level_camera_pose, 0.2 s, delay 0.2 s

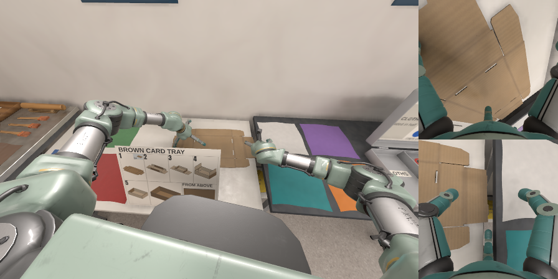R 269 628 463, 19 73 66, 89 15 -43, 116, tips 0 -66 147, 57 33 147, -57 33 147. L -120 667 568, 21 92 34, -1 -35 94, 142, tips 0 109 127, 95 -55 129, -95 -55 129. Base. Head 12 50. Camera 1505, 0 77 64, 100 0 0
R567657366519573566589515457116t500500500i500500500m500500500 L470667392521592534499465594142t500500500i500500500m500500500 B500500500 E500500

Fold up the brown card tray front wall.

Rt500499500i501500500m500499500 L471667392521592534499465594142t500501500i501499499m499500499
